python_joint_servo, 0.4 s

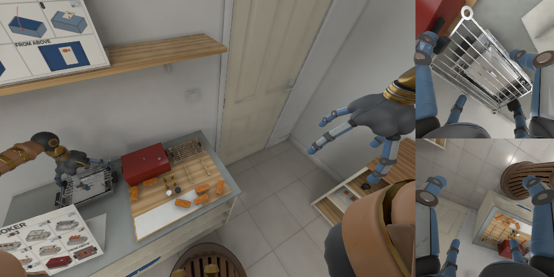R joints 104 95 -64 136 112 -104 -54, 355 -479 530, 0 0 -100, 0 100 0, 195, tips 0 -110 179, 109 0 179, 0 109 179, -109 0 179. L joints 80 82 -107 94 80 -73 36, 588 592 156, 0 -1 -100, -94 -34 0, 140, tips 0 80 179, 122 0 173, 0 -80 179, -121 1 173. Torso joints 525. Base. Camera 112 -9 907, 66 -8 -75, -12 -99 0
right.servo_j([1.822, 1.655, -1.119, 2.377, 1.960, -1.809, -0.948])
right.gripper.move(0.195)
right.move_thumb(0.000, -0.110, 0.179)
right.move_index(0.109, 0.000, 0.179)
right.move_middle(0.000, 0.109, 0.179)
right.move_ring(-0.109, 0.000, 0.179)
left.servo_j([1.394, 1.424, -1.875, 1.639, 1.402, -1.277, 0.636])
left.gripper.move(0.140)
left.move_thumb(0.000, 0.080, 0.179)
left.move_index(0.122, 0.000, 0.173)
left.move_middle(0.000, -0.080, 0.179)
left.move_ring(-0.121, 0.001, 0.173)
torso.move(0.525)
base.move(0.000, 0.000, 0.000)

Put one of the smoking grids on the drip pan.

right.servo_j([1.821, 1.658, -1.116, 2.374, 1.964, -1.811, -0.949])
left.servo_j([1.413, 1.411, -1.883, 1.498, 1.425, -1.247, 0.481])
left.move_index(0.106, 0.000, 0.180)
left.move_middle(0.000, -0.079, 0.178)
left.move_ring(-0.105, 0.001, 0.180)
torso.move(0.523)
